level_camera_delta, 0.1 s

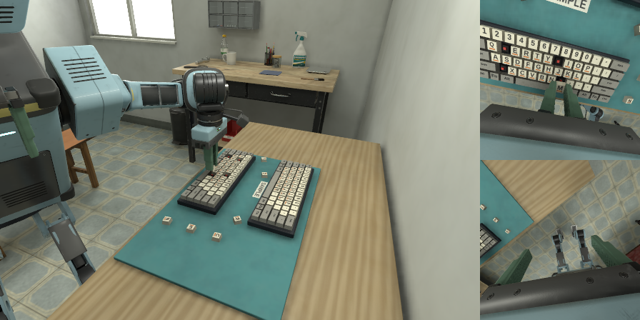R -338 178 295, 0 100 0, -71 0 -71, 110. L -71 372 629, 0 100 -1, -37 -1 -93, 15. Base. Camera 441, 1 50 87, 100 -2 0

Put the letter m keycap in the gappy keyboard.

R500500500 L500503502500500500485 B500500500
